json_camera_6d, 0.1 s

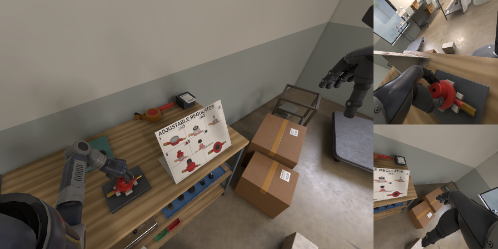R 345 -65 358, 0 72 70, 21 -68 70, 96, tips 15 -12 123, 21 106 124, 4 106 125, -13 107 122, -28 104 102. L -300 260 725, 0 72 70, -100 1 -2, 33, tips 15 -22 124, 23 -69 125, 5 -71 125, -10 -43 56, -22 -42 51. Base. Head 12 44. Camera 779, 0 -72 -70
{"right": {"position": [0.345, -0.065, 0.358], "rotation": [-0.978, -0.147, 0.149, 0.209, -0.680, 0.703], "gripper": 0.096, "thumb": [0.015, -0.012, 0.123], "index": [0.021, 0.106, 0.124], "middle": [0.004, 0.106, 0.125], "ring": [-0.013, 0.107, 0.122], "little": [-0.028, 0.104, 0.102]}, "left": {"position": [-0.300, 0.260, 0.725], "rotation": [0.021, 0.695, -0.719, -1.000, 0.013, -0.016], "gripper": 0.033, "thumb": [0.015, -0.022, 0.124], "index": [0.023, -0.069, 0.125], "middle": [0.005, -0.071, 0.125], "ring": [-0.010, -0.043, 0.056], "little": [-0.022, -0.042, 0.051]}, "base": [0.000, 0.000, 0.000], "head": [0.211, 0.769]}

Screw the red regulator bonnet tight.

{"right": {"position": [0.345, -0.065, 0.358], "rotation": [-0.978, -0.146, 0.150, 0.209, -0.680, 0.702], "gripper": 0.096, "thumb": [0.015, -0.012, 0.123], "index": [0.021, 0.106, 0.124], "middle": [0.004, 0.106, 0.125], "ring": [-0.013, 0.107, 0.122], "little": [-0.028, 0.104, 0.102]}, "left": {"position": [-0.301, 0.261, 0.726], "rotation": [-0.427, 0.628, -0.651, -0.904, -0.298, 0.306], "gripper": 0.018, "thumb": [0.015, -0.051, 0.115], "index": [0.022, -0.055, 0.121], "middle": [0.005, -0.054, 0.120], "ring": [-0.010, -0.043, 0.056], "little": [-0.021, -0.042, 0.051]}, "base": [0.000, 0.000, 0.000], "head": [0.210, 0.768]}
